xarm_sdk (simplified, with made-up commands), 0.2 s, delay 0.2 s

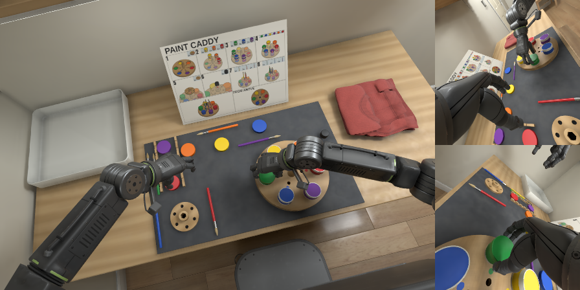R 416 20 72, -2 -2 -100, 34 94 -2, 52, tips 12 4 104, 21 69 105, 3 69 105, -8 36 47, -18 35 42. L 431 270 212, 1 0 -100, -50 86 -1, 61, tips 13 -2 105, 20 -76 105, 5 -76 106, -8 -33 55, -18 -33 50. Base. Camera 195 154 894, 40 0 -91, -22 -97 -9
right.set_servo_cartesian([415.6, 19.7, 72.3, -178.7, -0.9, 160.1])
right.set_gripper_position(549)
right.move_thumb(11.9, 4.2, 104.3)
right.move_index(21.2, 68.9, 105.3)
right.move_middle(3.0, 68.8, 105.3)
right.move_ring(-8.2, 35.7, 47.0)
right.move_little(-18.4, 34.8, 42.4)
left.set_servo_cartesian([430.9, 269.8, 212.1, -179.6, 0.2, -149.7])
left.set_gripper_position(646)
left.move_thumb(12.8, -2.3, 104.8)
left.move_index(20.3, -76.2, 105.5)
left.move_middle(5.1, -76.0, 105.5)
left.move_ring(-8.1, -33.4, 55.2)
left.move_little(-17.8, -32.8, 50.1)
base.move(0.0, 0.0, 0.0)

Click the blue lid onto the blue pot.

right.set_servo_cartesian([442.2, 14.6, 99.6, -178.7, -0.9, 156.5])
right.set_gripper_position(783)
right.move_thumb(12.1, -4.1, 104.7)
right.move_index(20.3, 81.8, 105.5)
right.move_middle(5.3, 82.6, 105.4)
right.move_ring(-8.2, 34.4, 52.2)
right.move_little(-18.5, 33.4, 46.5)
left.set_servo_cartesian([430.9, 269.8, 212.0, -179.6, 0.2, -149.7])
left.set_gripper_position(648)
left.move_thumb(12.9, -1.9, 104.8)
left.move_index(20.3, -76.3, 105.5)
left.move_middle(5.1, -76.2, 105.6)
left.move_ring(-8.1, -33.4, 55.0)
left.move_little(-17.7, -32.8, 50.2)
base.move(0.0, 0.1, 0.0)
